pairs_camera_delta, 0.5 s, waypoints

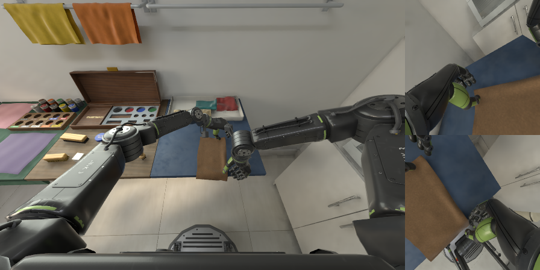R 115 160 594, -47 68 56, 83 13 55, 27, tips 15 26 124, 21 68 125, 4 68 125, -13 68 121, -27 70 109. L 113 9 724, 25 60 76, -94 34 4, 32, tips 15 -23 124, 21 -70 125, 4 -71 125, -13 -71 121, -27 -73 109. Base. Head 0 49. Camera 1391, 0 -66 -75

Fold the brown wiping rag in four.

R: position x=+18 y=-32 z=-37 rotation rx=+5.9 ry=-2.0 rz=-21.5 grip=+8 thumb thumb_x=+0 thumb_y=-5 thumb_z=+0 index index_x=+0 index_y=+4 index_z=+0 middle middle_x=+0 middle_y=+4 middle_z=+0 ring ring_x=+0 ring_y=+4 ring_z=+0 little little_x=+0 little_y=+4 little_z=+0 | L: position x=-34 y=-30 z=-55 rotation rx=-1.4 ry=-3.5 rz=-13.1 grip=+3 thumb thumb_x=+0 thumb_y=+1 thumb_z=+0 index index_x=+0 index_y=-1 index_z=+0 middle middle_x=+0 middle_y=-1 middle_z=+0 ring ring_x=+0 ring_y=-1 ring_z=+0 little little_x=+0 little_y=-1 little_z=+0 | base forward=+0 left=+0 turn_left=+0.0
